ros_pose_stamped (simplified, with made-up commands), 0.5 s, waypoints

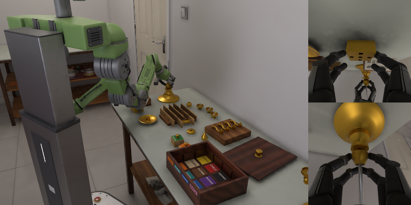R 723 -22 889, 67 -1 -74, 2 100 0, 34, tips 19 -24 147, 18 26 146, -18 6 141, -18 -6 141. L 466 31 816, 62 -26 -74, 39 92 0, 64, tips 18 40 147, 18 -41 146, -18 -40 147, -18 40 146. Base. Camera -603 -954 1495, 71 57 -42, 62 -79 -2
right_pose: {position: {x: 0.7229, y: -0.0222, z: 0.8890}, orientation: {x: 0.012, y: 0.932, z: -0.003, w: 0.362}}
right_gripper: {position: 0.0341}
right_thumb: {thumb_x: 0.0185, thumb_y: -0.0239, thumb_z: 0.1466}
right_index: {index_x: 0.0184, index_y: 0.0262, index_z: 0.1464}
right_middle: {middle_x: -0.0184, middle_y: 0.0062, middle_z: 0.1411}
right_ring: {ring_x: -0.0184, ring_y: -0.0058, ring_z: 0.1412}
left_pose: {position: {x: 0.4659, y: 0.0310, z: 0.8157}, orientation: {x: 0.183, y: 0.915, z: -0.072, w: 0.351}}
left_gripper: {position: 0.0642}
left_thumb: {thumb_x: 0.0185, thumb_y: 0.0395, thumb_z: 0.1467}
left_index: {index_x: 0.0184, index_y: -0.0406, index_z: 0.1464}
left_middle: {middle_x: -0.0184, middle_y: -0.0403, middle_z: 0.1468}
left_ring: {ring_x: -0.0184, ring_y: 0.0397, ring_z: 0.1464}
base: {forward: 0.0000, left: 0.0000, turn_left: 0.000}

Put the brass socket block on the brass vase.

right_pose: {position: {x: 0.7232, y: -0.0226, z: 0.8881}, orientation: {x: 0.012, y: 0.932, z: -0.003, w: 0.362}}
right_gripper: {position: 0.0448}
right_thumb: {thumb_x: 0.0187, thumb_y: -0.0308, thumb_z: 0.1467}
right_index: {index_x: 0.0184, index_y: 0.0333, index_z: 0.1467}
right_middle: {middle_x: -0.0184, middle_y: 0.0168, middle_z: 0.1430}
right_ring: {ring_x: -0.0184, ring_y: -0.0168, ring_z: 0.1431}
left_pose: {position: {x: 0.4660, y: 0.0310, z: 0.8157}, orientation: {x: 0.183, y: 0.915, z: -0.072, w: 0.351}}
left_gripper: {position: 0.0381}
left_thumb: {thumb_x: 0.0185, thumb_y: 0.0193, thumb_z: 0.1431}
left_index: {index_x: 0.0184, index_y: -0.0140, index_z: 0.1414}
left_middle: {middle_x: -0.0184, middle_y: -0.0124, middle_z: 0.1414}
left_ring: {ring_x: -0.0184, ring_y: 0.0124, ring_z: 0.1410}
base: {forward: 0.0001, left: 0.0002, turn_left: 0.000}
